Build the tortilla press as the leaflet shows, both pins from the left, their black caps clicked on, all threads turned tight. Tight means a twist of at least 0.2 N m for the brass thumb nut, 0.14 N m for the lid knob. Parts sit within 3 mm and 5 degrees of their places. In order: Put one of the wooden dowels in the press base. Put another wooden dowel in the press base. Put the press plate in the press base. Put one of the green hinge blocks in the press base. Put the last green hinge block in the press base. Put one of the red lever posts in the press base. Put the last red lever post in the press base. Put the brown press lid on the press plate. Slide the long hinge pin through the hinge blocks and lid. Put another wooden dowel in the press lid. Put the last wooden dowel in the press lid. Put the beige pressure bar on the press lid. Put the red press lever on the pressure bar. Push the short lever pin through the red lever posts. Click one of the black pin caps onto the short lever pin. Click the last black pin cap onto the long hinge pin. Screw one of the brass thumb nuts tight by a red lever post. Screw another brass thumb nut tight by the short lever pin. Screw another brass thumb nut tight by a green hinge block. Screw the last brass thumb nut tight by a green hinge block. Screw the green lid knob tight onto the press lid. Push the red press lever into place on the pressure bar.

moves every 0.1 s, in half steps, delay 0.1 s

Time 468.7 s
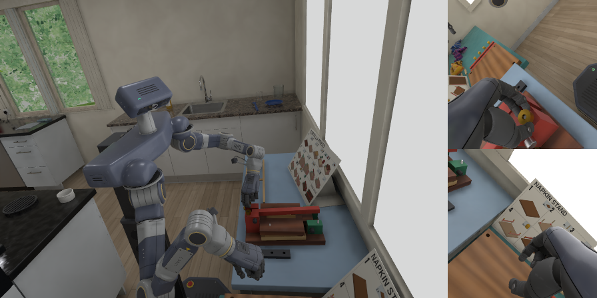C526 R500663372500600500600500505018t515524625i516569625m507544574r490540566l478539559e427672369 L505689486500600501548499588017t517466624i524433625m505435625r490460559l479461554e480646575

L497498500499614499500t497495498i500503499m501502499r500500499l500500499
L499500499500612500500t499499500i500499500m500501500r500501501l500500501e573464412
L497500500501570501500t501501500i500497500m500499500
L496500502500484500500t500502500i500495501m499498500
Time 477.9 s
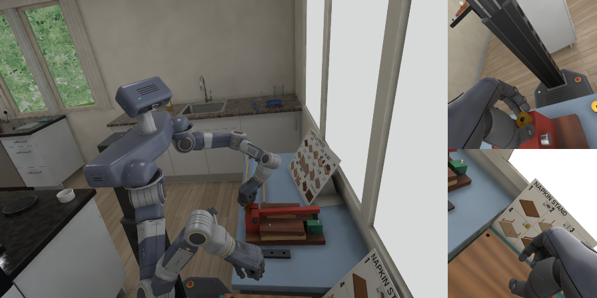C526 R500663372500600500600500505018t515524625i516569625m507544574r490540566l478539559e427672369 L504689486500600500599500513021t516470624i524432626m505434625r490459557l478460552e499638554

hold
Li500501500
L499498501500486500500t498498500
L499498499500444500500m501501500e474514542
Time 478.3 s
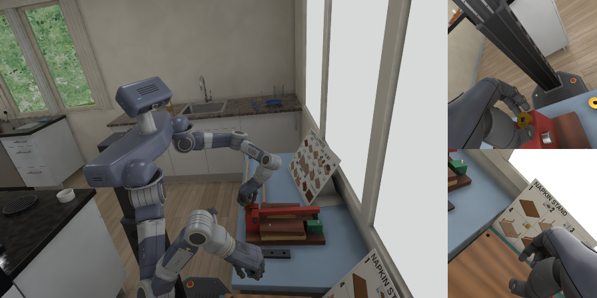C526 R500663372500600500600500505018t515524625i516569625m507544574r490540566l478539559e427672369 L504689486500600500599500513022t516470623i524432626m505434624r490459558l478460552e499638553

L499498499499406499500
L497498503499390499500e431528584
L496500504500388500500t499497500
L496500504500390500500t500497500
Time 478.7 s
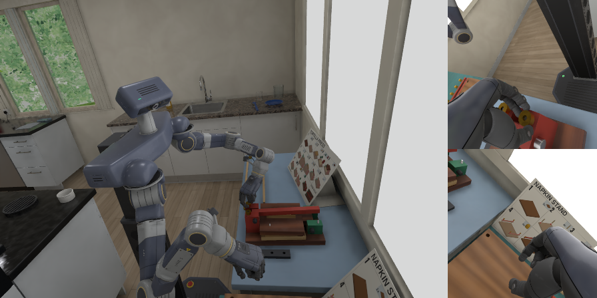C526 R500663372500600500600500505018t515524625i516569625m507544574r490540566l478539559e427672369 L505689486500600500568500573021t514469624i524432626m506435625r490459558l478460552e490643566

L496500502500390500500t501497499e420518564
L496500502500392500500m499502499
L494498500500404500500t502493498i500506498m500503499r500500508l501501507e434538523
L496498499499442499500t504481494i499513496m500509497r500500506l501501505
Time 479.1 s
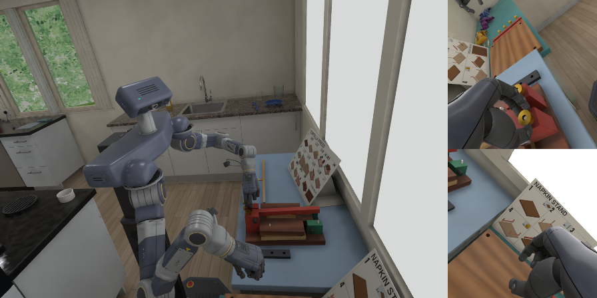C526 R500663372500600500600500505018t515524625i516569625m507544574r490540566l478539559e427672369 L504689486499600501494499600020t513468623i524432626m506434625r490459558l478460553e473647580

Lt506469487i498518494m500515494r500499502l501500501
Lt508466484m499516493r500500497
Li497516494r500500497
L497498500500500500500r500500497l500499498
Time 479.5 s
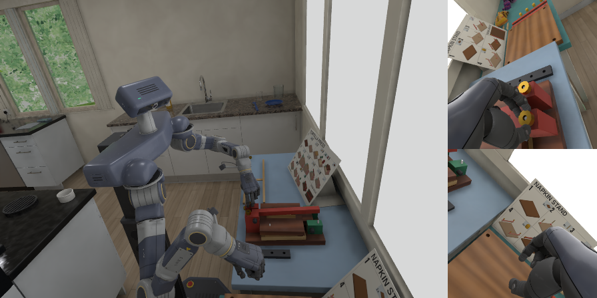C526 R500663372500600500600500505018t515524625i516569625m507544574r490540566l478539559e427672369 L504689486500600500477500597015t511466623i525436625m505437624r490459561l479460555e468652580

Li496517494l500499498
L496498499t509468485r500499497l500499498
hold
L496498499500508500500m501513494r500499498l500499498
L496498499501538499500
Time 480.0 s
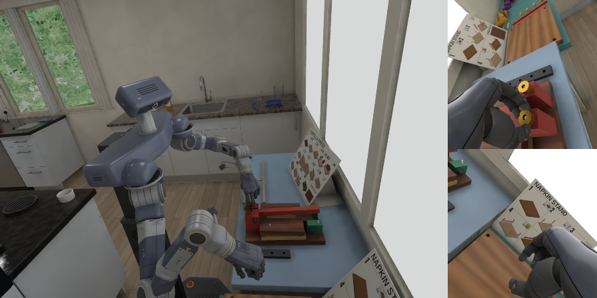C526 R500663373500600500600500505018t515524625i516569625m507544574r490540566l478539559e427672369 L504689486500600500477500597014t511466623i524435625m505438624r490458558l479459553e467652581

L497498497501562499500
L494498497500546500500i497520493r499499499
hold
Lt502468485m500510495
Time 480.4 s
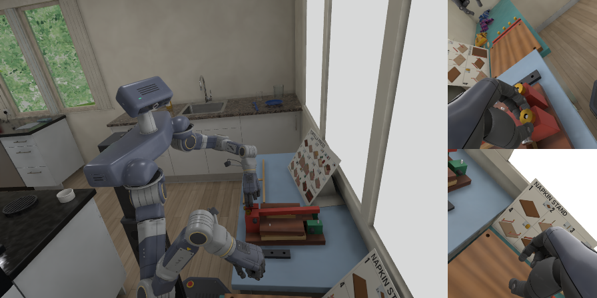C526 R500663372500600500600500505018t515524625i516569625m507544574r490540566l478539559e427672369 L505689486500600500506500600014t517466623i524434625m505440624r490458557l478458551e472649579

hold
L489498497501510501500
L491498497501534501500
L491498497500552500500
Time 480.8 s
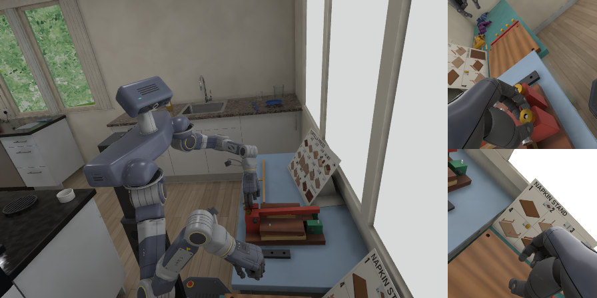C526 R500663373500600500600500505018t515524625i516569625m507544574r490540566l478539559e427672369 L505689486500600500509500600014t516465623i524434625m505440624r490457556l478458551e473649578

L489498497499538501500t500469485m501509495
hold
hold
L486498500500506500500t497477490i499516495m501505497
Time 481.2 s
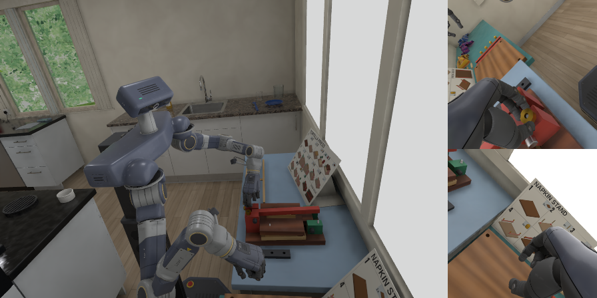C526 R500663372500600500600500505018t515524625i516569625m507544574r490540566l478539559e427672369 L506689486500600500531500595013t519465623i523433626m505441623r490457556l478458551e478648575

Lt499493498i500505499m500501499
Lt500501500i500499500m500499500
Lt500502500i499498500m500498500
Lt500502500i500496500m500497500
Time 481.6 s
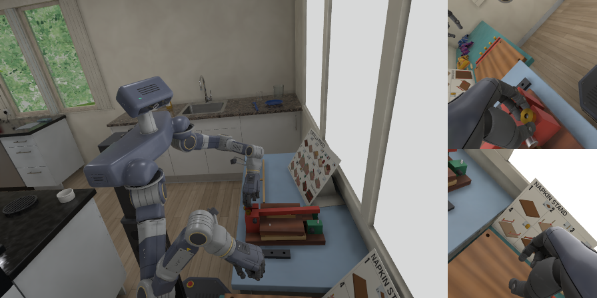C526 R500663372500600500600500505018t515524625i516569625m507544574r490540566l478539559e427672369 L505689486500600500532500595018t519468624i523432626m505440624r490457556l478458551e478649575

L493500502501502501500i500497500
L496500502501494501500i501500500
L496500502501468501500t501500499i500504500
L496500502500448500500t496501500i500506500m502497501r500503510l501503508e465506525
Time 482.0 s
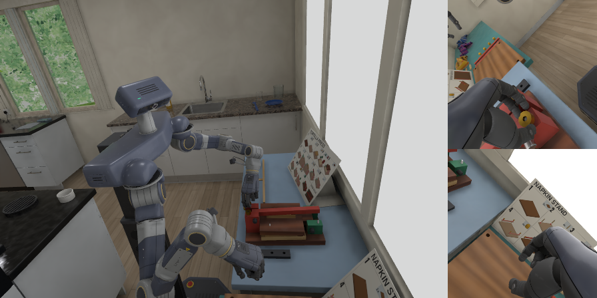C526 R500663372500600500600500505018t515524625i516569625m507544574r490540566l478539559e427672369 L504689486500600500528500596022t519470624i524430626m505437624r490457556l478458551e476649576

L497500503499462499500t496501500i500506499
L497498503t497502500i500506499
Lt499500500i500501499
Lt501486496i499507498m500507498r500499499l500499499
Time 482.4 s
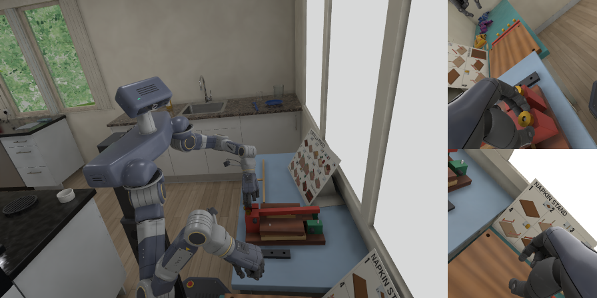C526 R499663373500600500600500505018t515524625i516569625m507544574r490540566l478539559e427672369 L504689486500600500506500600022t515472624i524435625m506434625r490460566l479461559e472650579

Lt503472490i498514496m499513495r500500497l500500498
L499500501500500500500t503471488i498515495m499513494l501500497
Lt503473489i498515495m499512495r500500497l501499497
Lt504472489i498517494m500513495r500500497l501499497
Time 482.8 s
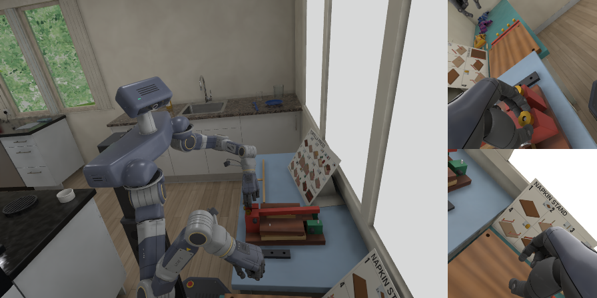C526 R500663372500600500600500505018t515524625i516569625m507544574r490540566l478539559e427672369 L504689486500600500506500600017t515468623i524436625m506437624r490460564l479461557e472650579

Lt504472488r500500497
Lt504471488i497517494r500500497l500500498
Lt504470487m499513494r500499497l500500498
Li496517494m499514494l500500498
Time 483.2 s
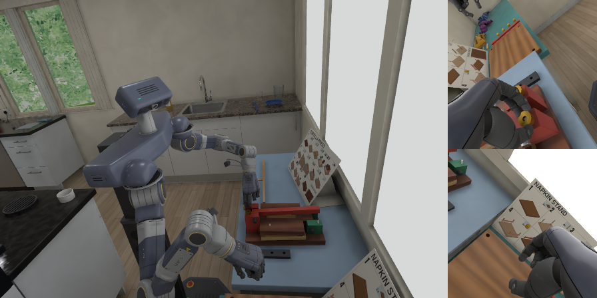C526 R500663372500600500600500505018t515524625i516569625m507544574r490540566l478539559e427672369 L504689486500600500506500600016t515468623i525437625m507437624r490460560l479460554e472650579

Lt505469486r500499498l500499498
Lt505468485i497518493r500499498
L499500501500522500500
L499500501500554500500
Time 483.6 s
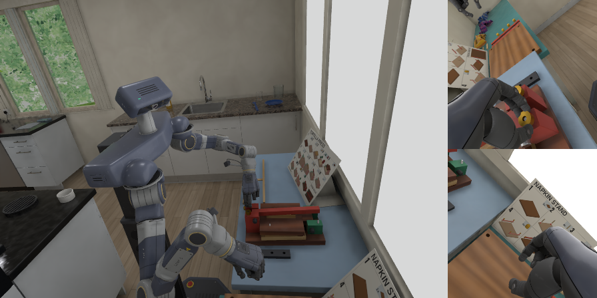C526 R500663372500600500600500505018t515524625i516569625m507544574r490540566l478539559e427672369 L504689486500600500508500600016t515468623i523436625m507437624r490459557l478459551e473650579

L499498501500554500500t504469486i497519493m499514493r500499499l500499499
L496498502500528500500
Lt499470486i498521492m499513494r500498499
L494498503
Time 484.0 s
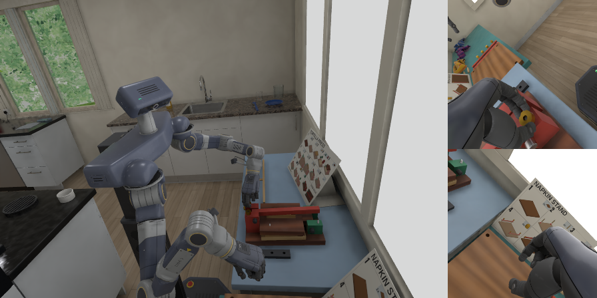C526 R500663372500600500600500505018t515524625i516569625m507544574r490540566l478539559e427672369 L505689486500600500536500593016t520467623i523435625m506439624r490458556l478458551e479648575

Lt497470486m500512494
L496498502500518500500
L497498500501544501500i495518494
L497498500501544501500e538482475
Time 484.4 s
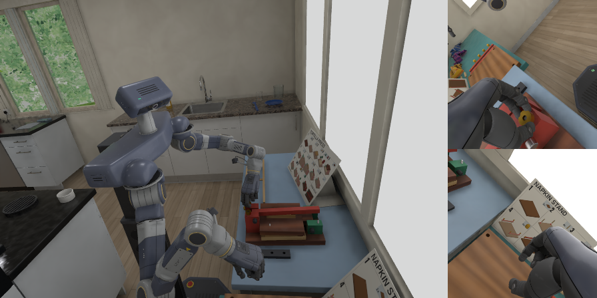C526 R500663372500600500600500505018t515524625i516569625m507544574r490540566l478539559e427672369 L505689486500600500544500590014t520467623i526437625m505438624r490457556l478458550e480648574

L496498502500522500500t495471487i496519493
hold
Lt492472487i497521491
hold
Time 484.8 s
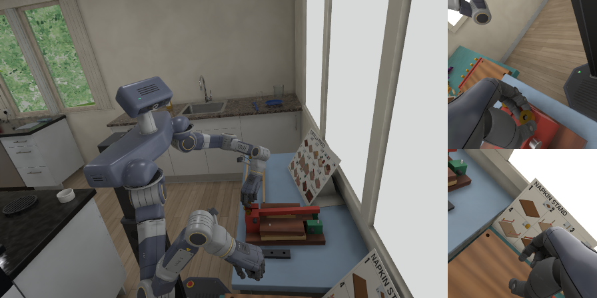C526 R500663372500600500600500505018t515524625i516569625m507544574r490540566l478539559e427672369 L505689486500600500557500582014t522466623i525435625m505439624r490457556l478458550e484646571

L493498502500510500500t491472487i496521492
L493498502500524500500
L494498503500524500500t489472487
hold
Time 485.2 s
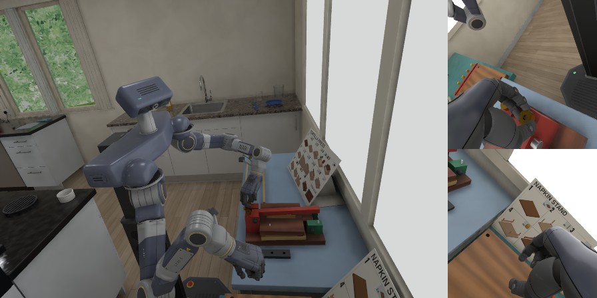C526 R500663372500600500600500505018t515524625i516569625m507544574r490540566l478539559e427672369 L505689486500600500564500577014t522466623i524435625m505440624r490457556l478458550e485646569

hold
L494498503501506501500t488472487
L494498503501518501500
L494498503500526500500t487472486
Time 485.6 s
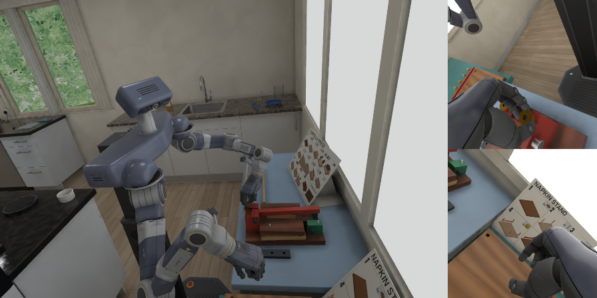C526 R500663372500600500600500505018t515524625i516569625m507544574r490540566l478539559e427672369 L505689485500600500568500574014t521466623i523435625m505440624r490457556l478458550e487645568

L494498503500520500500
hold
hold
L493498504501518499500
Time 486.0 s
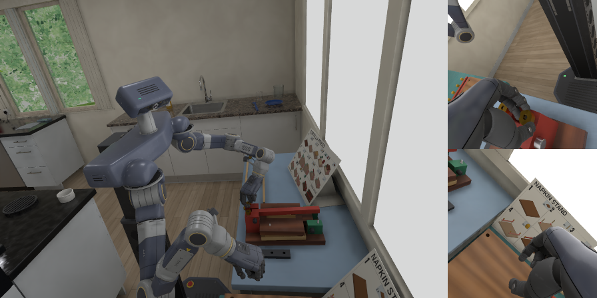C526 R500663372500600500600500505018t515524625i516569625m507544574r490540566l478539559e427672369 L505689485500600500575501567014t519467623i523435625m505440624r490457556l478458550e489645566

L494498503501528499500e522486480
L494498503501522501500
hold
hold
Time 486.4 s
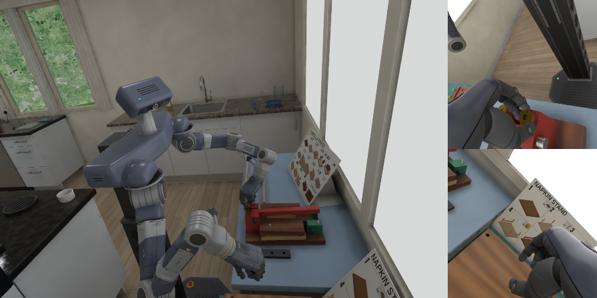C526 R500663372500600500600500505018t515524625i516569625m507544574r490540566l478539559e427672369 L505689485500600500582500557015t519467623i523435625m505440624r490457556l478458550e491643563

Lt495478491i498516494m501508496
Lt496492498i500506499m501503499
Lt500501500i500499500m500499500
Lt499502500i500498500m500497500
Lt498503500i499497500m500496500
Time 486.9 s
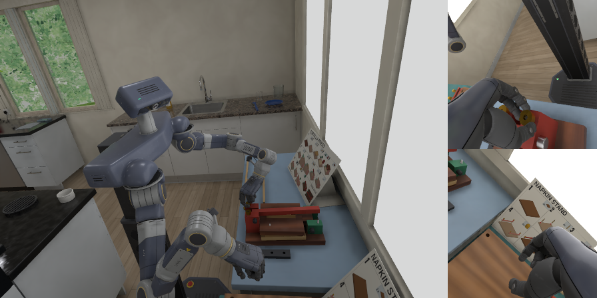C526 R500663372500600500600500505018t515524625i516569625m507544574r490540566l478539559e427672369 L505689485500600500582500557016t521468624i524434626m505440624r490457556l478458550e492643563

hold
L494494506i500499500
L497478503i500501500
L500460500
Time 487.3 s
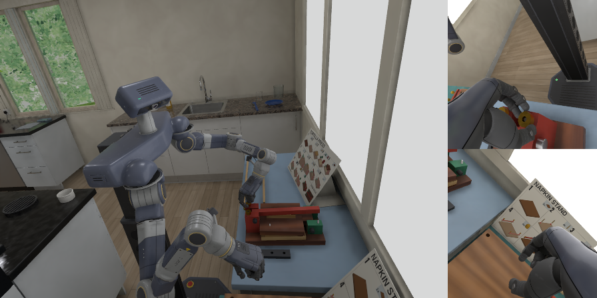C526 R500663372500600500600500505018t515524625i516569625m507544574r490540566l478539559e427672369 L504688486499600500583500556023t519471624i523431626m505436624r490457556l478458550e492643563

L500454500t500501500m500499500r500501501l500500501
L499460501t498502501m501498501r500502504l500501503e508478500
L497476500t497502501l501503504e507480501
Li501500500m501498501r500502506l500501504e503494500
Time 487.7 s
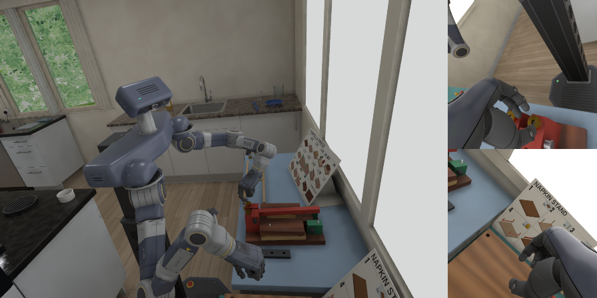C526 R500663372500600500600500505018t515524625i516569625m507544574r490540566l478539559e427672369 L504679486500600500583500556024t518473624i523433625m505435625r490458558l478459552e493638563

L499498501t498501500r500500504l500501502
Lr500500504l500500502
L497496503t499504500i500496500m501496500r500500502
L497482511499496499500t499506500i500494500m501493500r500500502l501500502
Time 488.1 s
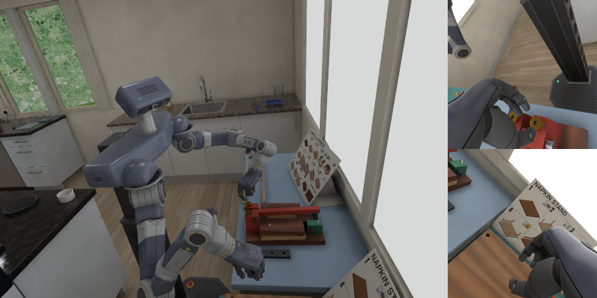C526 R500663372500600500600500505018t515524625i516569625m507544574r490540566l478539559e427672369 L505679486499600500583500556026t516474624i524433625m506433625r490459563l478460555e493638563

L499470524499488499500r500500502
L501484557500470500500m500497500l500500502
L502508588500454500500r500501501l500500502e423514578
L504520603500446500500e402518583
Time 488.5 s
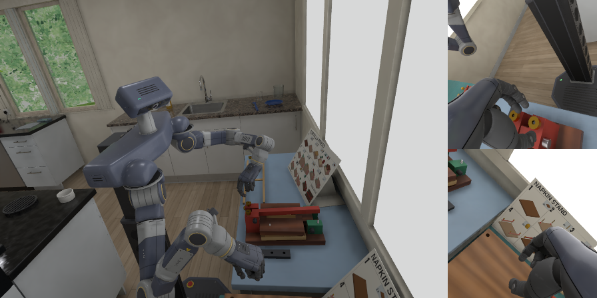C526 R500663372500600500600500505018t515524625i516569625m507544574r490540566l478539559e427672369 L505675491500600500576500565037t515479624i524427626m507427625r490459565l479460558e489638570

L504520606500446500500e394518573
L504518606500446500500e391520559
L505518605500444500500e391520545
L504520603501444501500e395518532
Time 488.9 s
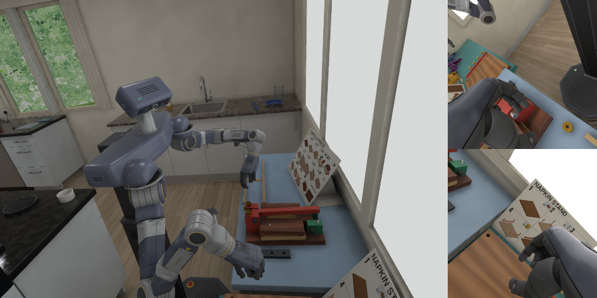C526 R500663373500600500600500505018t515524625i516569625m507544574r490540566l478539559e427672369 L507680517500600500539500592038t515480624i524427626m506427625r490460566l478461559e460643589

L504520603501446501500e403510524
L504520603500446500500e408510515
L505520605500446500500e414512506
L505518605500444500500e424512499
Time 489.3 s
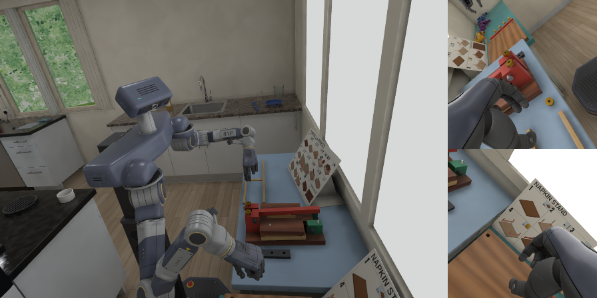C526 R500663373500600500600500505018t515524625i516569625m507544574r490540566l478539559e427672369 L508685540500600499498501600038t515480624i524427626m506427625r490460566l478461559e439646592

L505518605501444499500e432508496
L505520602501446499500
L504520603503446500500
L504518603501446501500e459506491
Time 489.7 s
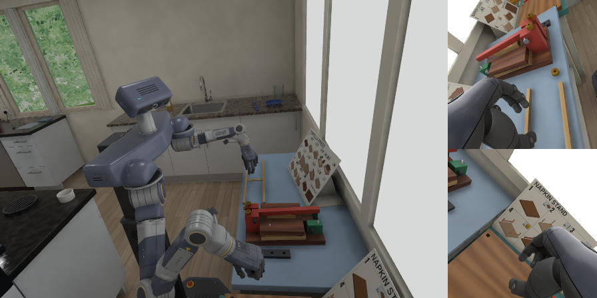C526 R500663373500600500600500505018t515524625i516569625m507544574r490540566l478539559e427672369 L510689563500600499457501590038t515480624i524427626m506427625r490460566l478461559e425649591

L504518603500446500500e466502492
L505520602500444500500e473504494
L505520602501444499500e479506493
L504518603501446499500e486504495
